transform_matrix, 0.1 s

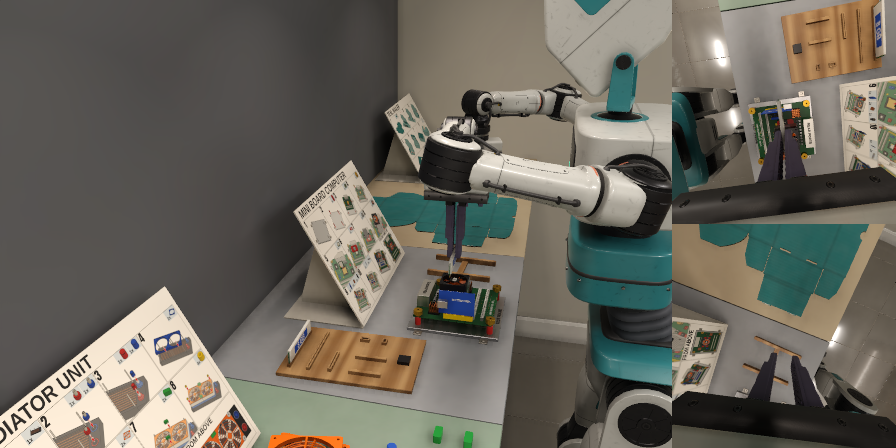R 370 -310 168, 0 0 -100, -97 -23 0, 26. L 365 41 173, 0 1 -100, 100 1 0, 5. Base. Camera 190 1304 722, 31 -88 -36, -95 -32 -3
right matrix: 0.229 -0.974 -0.001 0.370 -0.974 -0.229 0.000 -0.310 0.000 0.001 -1.000 0.168; gripper: 0.026
left matrix: -0.013 1.000 0.001 0.365 1.000 0.013 0.005 0.041 0.005 0.001 -1.000 0.173; gripper: 0.005
base: 0.000 0.000 0.000

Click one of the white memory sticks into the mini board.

right matrix: 0.229 -0.974 -0.001 0.370 -0.974 -0.229 0.001 -0.310 -0.001 0.001 -1.000 0.168
left matrix: -0.013 1.000 -0.004 0.327 1.000 0.013 0.000 0.010 0.001 -0.004 -1.000 0.159; gripper: 0.000
